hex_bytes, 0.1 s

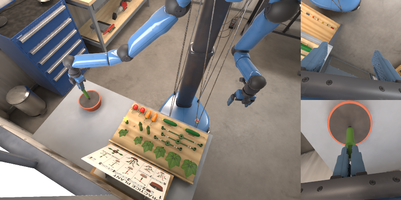R -479 927 624, -7 99 -10, 82 0 -57, 9. L 519 914 484, 0 100 0, 99 0 -11, 94. Base. Camera 1158, -2 87 49, 100 2 0

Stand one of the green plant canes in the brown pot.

8047FC823800800800FF1800800800800800800000800800800
